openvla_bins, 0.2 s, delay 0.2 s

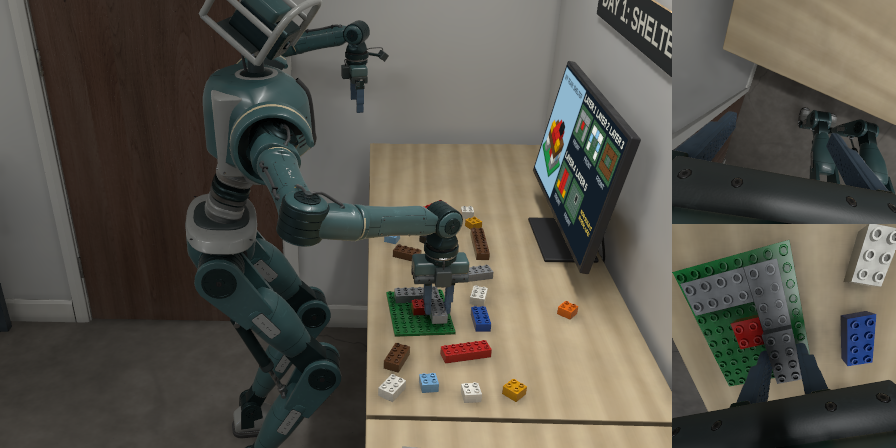R 215 176 1563, 1 89 46, 100 -4 4, 31. L 63 -368 2234, 2 88 48, 13 47 -87, 110. Base. Camera 934, -1 -88 -47

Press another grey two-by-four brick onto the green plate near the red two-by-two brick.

128 133 131 128 128 128 0 128 128 128 128 128 128 255 128 128 128
